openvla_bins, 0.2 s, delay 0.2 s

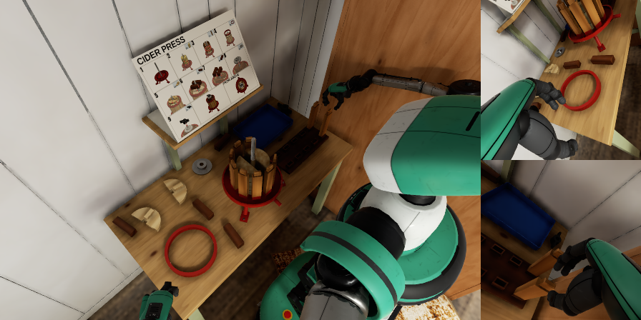R 412 -249 1348, 2 59 80, -71 -55 43, 31, tips 15 23 124, 24 70 126, 6 70 125, -10 40 66, -21 39 60. L -193 412 829, 1 50 86, -3 86 -50, 58, tips 15 -10 124, 24 -83 125, 6 -83 125, -10 -40 66, -21 -39 60. Base. Camera 1168, -1 -60 -80

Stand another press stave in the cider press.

129 139 143 128 128 128 84 128 128 128 128 128 128 128 128 128 128 128 128 128 128 128 128 128 128 128 128 128 154 128 128 128 128 128 128 128 128 128 128 128 128 128 128 128 128 128 128
